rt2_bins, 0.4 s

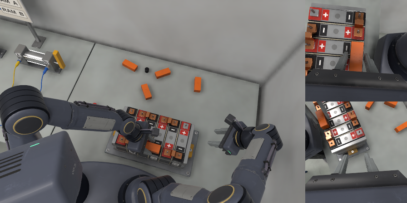R 286 -397 243, 23 44 -87, 89 -46 0, 45. L 249 -160 159, -8 -45 -89, -99 17 0, 43. Base. Camera -4 -156 1099, 43 1 -90, 10 -99 4

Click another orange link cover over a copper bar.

0 155 153 126 129 127 130 140 134 139 156 128 128 133 150 128 128 128
